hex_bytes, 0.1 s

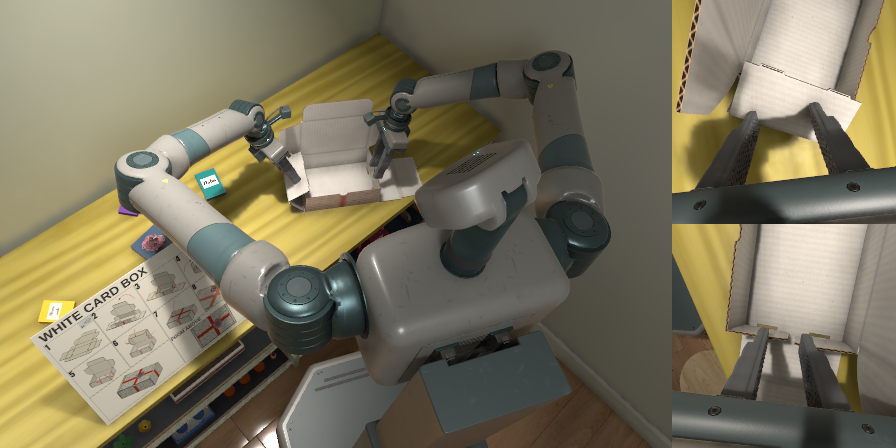R 224 1295 931, -15 98 -16, -22 13 97, 35. L -23 1279 893, 39 92 5, 60 -21 -77, 58. Base. Camera 1367, 7 86 50, 100 -8 0

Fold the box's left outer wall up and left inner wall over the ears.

800800800800800800B1982781A82684781472D840800800800
